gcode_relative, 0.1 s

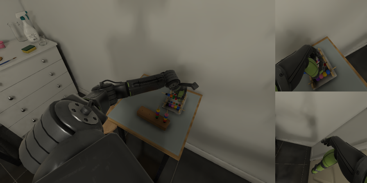R 465 -266 394, 0 0 -100, 100 0 0, 96, tips 15 -12 123, 21 106 124, 4 106 125, -13 107 122, -28 104 102. L 577 292 60, 1 -25 -97, -96 -28 6, 0, tips 18 -38 106, 20 -51 108, 6 -45 63, -10 -42 56, -22 -42 51. Base. Head 51 46. Camera 74 63 636, 43 55 -72, 78 -62 0

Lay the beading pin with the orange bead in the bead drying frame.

T2 G91 G1 X0.8 Y-0.2 Z-1.5 A0.5 B0.2 C0.0 S0.1
